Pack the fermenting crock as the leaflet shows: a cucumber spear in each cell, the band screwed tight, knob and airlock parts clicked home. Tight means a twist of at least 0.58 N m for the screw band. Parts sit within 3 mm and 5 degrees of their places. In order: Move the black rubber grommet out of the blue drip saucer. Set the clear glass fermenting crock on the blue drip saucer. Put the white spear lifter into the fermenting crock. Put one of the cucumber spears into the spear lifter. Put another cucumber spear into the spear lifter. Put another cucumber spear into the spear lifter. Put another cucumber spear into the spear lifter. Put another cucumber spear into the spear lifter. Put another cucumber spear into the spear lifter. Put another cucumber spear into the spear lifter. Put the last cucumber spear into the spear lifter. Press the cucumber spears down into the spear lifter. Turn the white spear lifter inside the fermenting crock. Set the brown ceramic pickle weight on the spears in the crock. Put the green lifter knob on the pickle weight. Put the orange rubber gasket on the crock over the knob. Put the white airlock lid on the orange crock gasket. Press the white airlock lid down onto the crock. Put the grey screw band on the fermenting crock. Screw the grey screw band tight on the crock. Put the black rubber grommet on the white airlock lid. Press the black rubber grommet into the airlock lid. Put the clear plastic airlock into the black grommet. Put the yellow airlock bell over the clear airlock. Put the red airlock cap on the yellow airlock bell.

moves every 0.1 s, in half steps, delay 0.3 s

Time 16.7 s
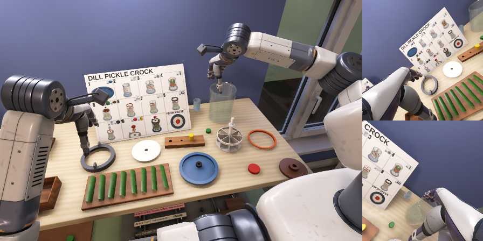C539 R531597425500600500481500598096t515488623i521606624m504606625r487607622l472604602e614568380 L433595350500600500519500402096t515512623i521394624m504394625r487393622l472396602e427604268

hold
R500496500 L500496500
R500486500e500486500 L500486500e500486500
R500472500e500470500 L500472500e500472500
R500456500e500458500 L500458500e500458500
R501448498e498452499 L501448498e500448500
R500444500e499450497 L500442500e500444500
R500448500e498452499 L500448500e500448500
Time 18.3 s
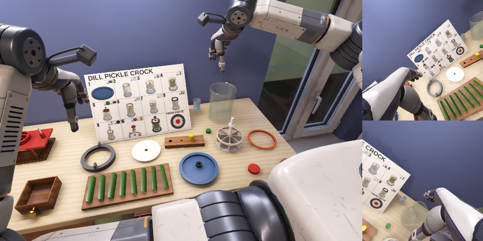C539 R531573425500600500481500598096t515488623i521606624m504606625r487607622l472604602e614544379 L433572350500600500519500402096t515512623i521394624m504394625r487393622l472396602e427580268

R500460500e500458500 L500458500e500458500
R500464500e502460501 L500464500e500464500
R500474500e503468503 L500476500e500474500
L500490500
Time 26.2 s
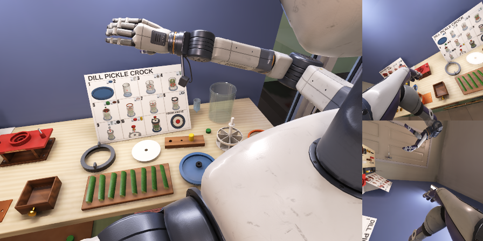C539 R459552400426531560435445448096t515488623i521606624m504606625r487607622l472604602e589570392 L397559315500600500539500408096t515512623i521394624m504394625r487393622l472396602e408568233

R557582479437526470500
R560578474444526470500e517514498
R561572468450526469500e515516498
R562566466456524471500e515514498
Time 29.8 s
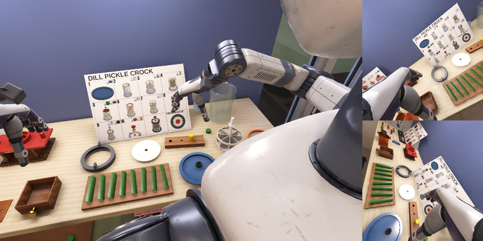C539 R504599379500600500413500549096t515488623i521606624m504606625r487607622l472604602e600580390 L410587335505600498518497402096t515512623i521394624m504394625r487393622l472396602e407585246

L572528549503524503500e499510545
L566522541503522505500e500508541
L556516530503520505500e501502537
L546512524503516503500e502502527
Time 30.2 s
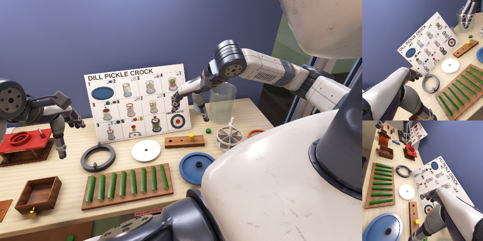C539 R504599379500600500413500549096t515488623i521606624m504606625r487607622l472604602e600580390 L424595348504600498500498400096t515512623i521394624m504394625r487393622l472396602e407590257

L533508516501512502500e500502518
L518504509
hold
hold
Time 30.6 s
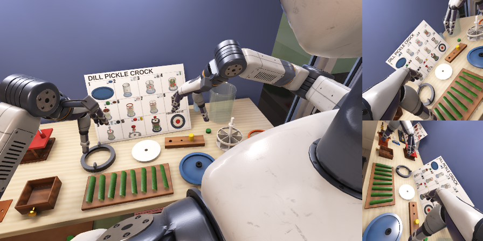C539 R504599379500600500413500549096t515488623i521606624m504606625r487607622l472604602e600580390 L436598354501600500487500401096t515512623i521394624m504394625r487393622l472396602e407591264

R500502500
R503510497
R506524493500498500500
R511544488500494500500
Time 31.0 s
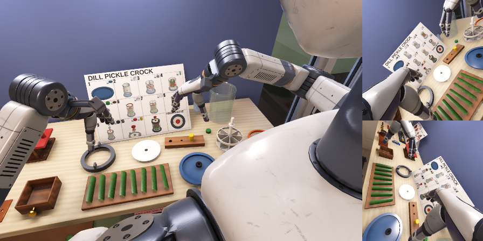C539 R504599379500600500413500549096t515488623i521606624m504606625r487607622l472604602e600580390 L438599356500600500484500401096t515512623i521394624m504394625r487393622l472396602e407591266

R516566483500490500500
R520588476500488500500
R523604475500488500500
R526610471500486500500
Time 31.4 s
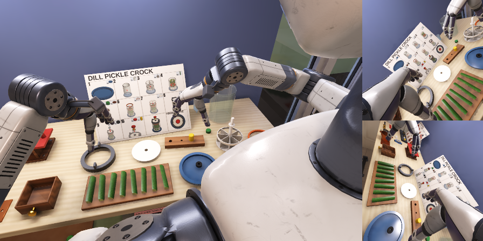C539 R505605377500600500411500546096t515488623i521606624m504606625r487607622l472604602e602582390 L438599356500600500484500401096t515512623i521394624m504394625r487393622l472396602e407591266

R526610471500486500500
R523598475500488500500
R517584480500490500500e532532477
R511560488
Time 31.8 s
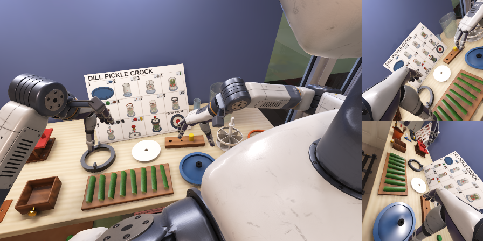C539 R510625372500600500408500538096t515488623i521606624m504606625r487607622l472604602e610593385 L438599356500600500484500401096t515512623i521394624m504394625r487393622l472396602e407591266

R505538495
R500518498
hold
hold
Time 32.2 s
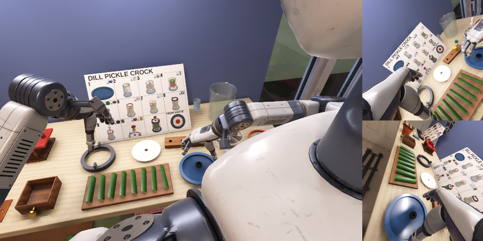C539 R513640369500600500406500533096t515488623i521606624m504606625r487607622l472604602e617600380 L438599356500600500484500401096t515512623i521394624m504394625r487393622l472396602e407591266

R500500502
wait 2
Ri501500500r500492501l500498501
Ri502500500m501500500r500462496l502480507
Rm502500500r502437471l505448498
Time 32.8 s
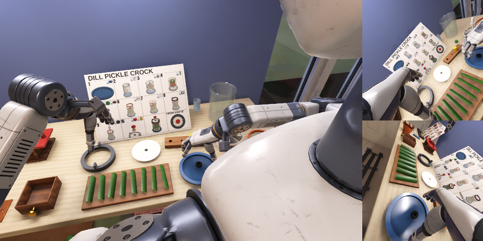C539 R513642369500600500406500533096t515488623i521606624m504606625r487607622l472604602e617601380 L438599356500600500484500401096t515512623i521394624m504394625r487393622l472396602e407591266

Ri502500500r502446450l507438471
Rr502473451l505458452
Rr501495472
Rl500500484
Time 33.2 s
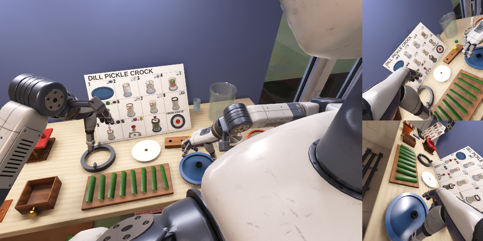C539 R513642369500600500406500533096t515488623i523606624m505606625r488554607l475566607e617601380 L438599356500600500484500401096t515512623i521394624m504394625r487393622l472396602e407591266

Rl501500498
R500506500t500511501i500485501m500488500r500500499l501500497
R500514502t500512501
R500526502t500513501i500487500m500488500
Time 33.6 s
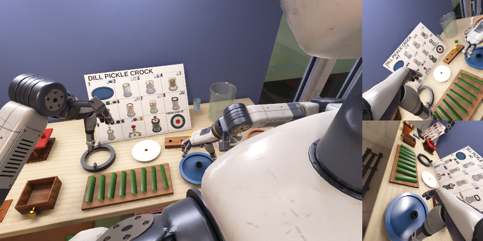C539 R513642369500600500406500533096t515488623i524605624m506606625r490540567l478539562e617601380 L438599356500600500484500401096t515512623i521394624m504394625r487393622l472396602e407591266

R500538502t500512500i500490500m500488500
R500540502t500513500i500488500m500488500
R500534502t500512500i500488500m500488500
R500522500t500511500i500489500m500488500
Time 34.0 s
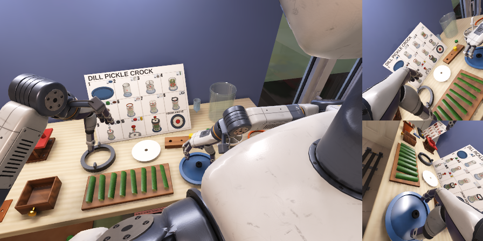C539 R513645369500600500406500533076t515501624i524590625m506593625r490540566l479539560e617602379 L438599356500600500484500401096t515512623i521394624m504394625r487393622l472396602e407591266

Rt500510500i500495500m500489500
Rt500503500i500496500m500495500
R500500500t500502500m500497500
Rt500499500
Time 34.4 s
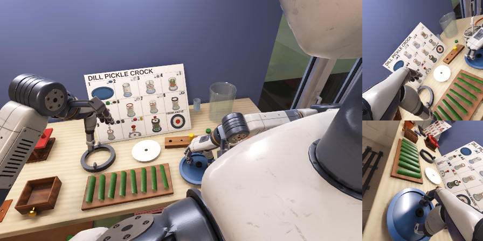C539 R513651369500600500406500533046t515515624i524575626m506578625r490540566l479539559e618605377 L438599356500600500484500401096t515512623i521394624m504394625r487393622l472396602e407591266

Rt500506499i500496499m500496499r500500498l500501499
Rt500505500i500495500m501495500r500501500l500501500
Rt500505500i500495500m501495500
Rt500503500i500496500m500496500r500500501l500500501
Rt500504500i500495500m500495500
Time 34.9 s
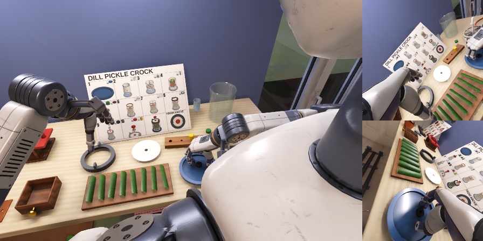C539 R513651369500600500406500533033t515522624i524570625m506570625r490540565l479539559e618605377 L438599356500600500484500401096t515512623i521394624m504394625r487393622l472396602e407591266

Rt500504500i500495500m500495500
Rt500504500i500496500m500495500
Rt500504500i500495500m500495500
Rt500504500i500495500m500495500
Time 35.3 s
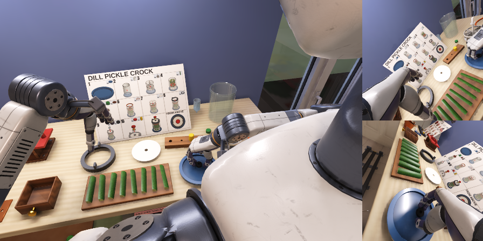C539 R513651369500600500406500533025t515525624i524565625m506565625r490540566l479539560e618605377 L438599356500600500484500401096t515512623i521394624m504394625r487393622l472396602e407591266

Rt500499500i499500500m500498500
Rt500507499i499498499m500498499r500500499l500500499
Rt501514496i499495498m499495497r500500497l500500497
R500498500t501519494i499492497m499493496l501500497
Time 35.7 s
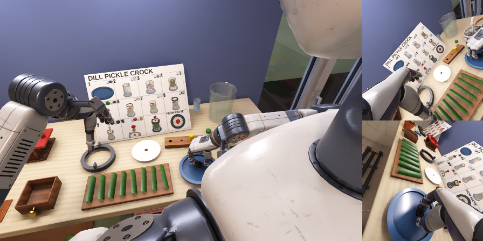C539 R513651369500600500406500533018t515528625i524561626m507561626r490540566l479539560e618605377 L438599356500600500484500401096t515512623i521394624m504394625r487393622l472396602e407591266

R500490500r500500497
R504480501i498490497m500492497r500500497l501501498
R523472499t501513496i499490497m500493498l501501498
R546468499t500510498i499492498m500495499r500500497l500500498
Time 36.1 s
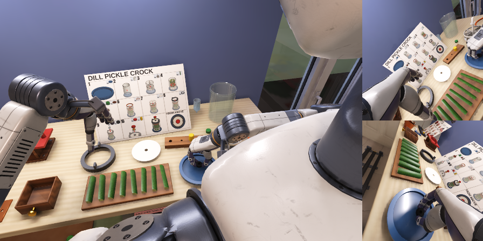C539 R513651369500600500406500533016t516530624i524562625m506560625r490540564l479539557e618605377 L438599356500600500484500401096t515512623i521394624m504394625r487393622l472396602e407591266

R575468498t500511497m500495498r500500497l500500498
R596472497l500500498 L502500500
R610494496t501513497r500501497l500501498e616444454
R610516496t501515496i498492498m500494498l500501498
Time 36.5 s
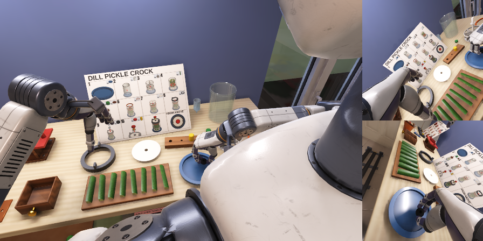C539 R519645369500600500406500533016t515529624i524561625m506560625r490540561l479540555e622602377 L438599356500600500484500401096t515512623i521394624m504394625r487393622l472396602e407591266

R596532495t501517495i498491497m500493497
R577536496t501512497i499493498m500495498r500501499l500501499
R546534499498498500500l500501499
R520530501
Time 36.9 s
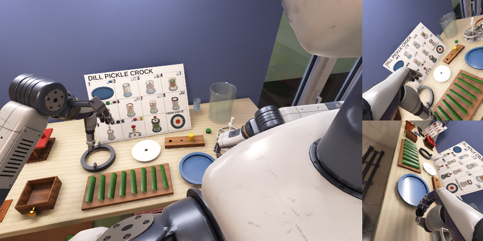C539 R540645368500600500406500533016t515530624i524561626m506560625r490541557l478541552e643593369 L438599356500600500484500401096t515512623i521394624m504394625r487393622l472396602e407591266

R504524501r499501499
R500516500
R500508500
hold
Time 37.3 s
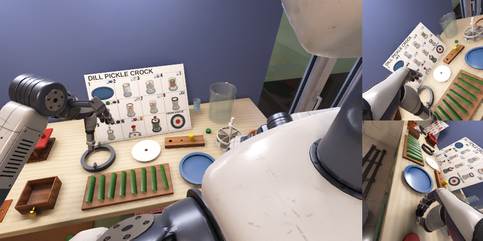C539 R548652368500600499405500532016t515530624i524561626m507559625r490542557l478542551e653588361 L438599356500600500484500401096t515512623i521394624m504394625r487393622l472396602e407591266

hold
hold
Rt500506499i499496499m500498499
Rt500501500i500500501m500499500
